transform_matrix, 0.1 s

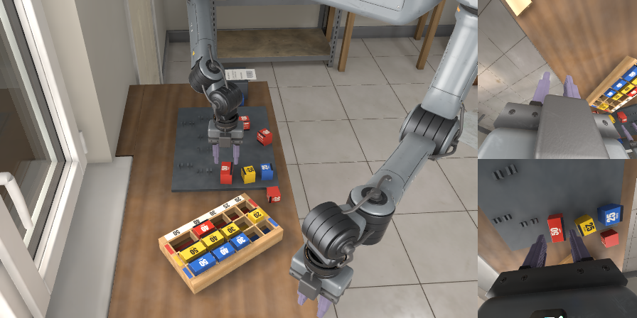R 157 -255 91, 0 0 -100, -60 80 0, 45. L 460 213 204, 0 0 -100, 0 -100 0, 30. Base. Camera 895 374 946, -59 -46 -66, -63 78 1
right matrix: -0.801 -0.599 -0.003 0.157 -0.599 0.801 0.002 -0.255 0.001 0.003 -1.000 0.091; gripper: 0.045
left matrix: 1.000 0.003 0.001 0.460 0.003 -1.000 0.001 0.213 0.001 -0.001 -1.000 0.204; gripper: 0.030
base: 0.000 0.000 0.000

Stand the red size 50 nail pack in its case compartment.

right matrix: -0.808 -0.590 -0.002 0.156 -0.590 0.808 0.003 -0.255 0.000 0.003 -1.000 0.086
left matrix: 1.000 0.003 0.001 0.460 0.003 -1.000 0.002 0.213 0.001 -0.002 -1.000 0.204
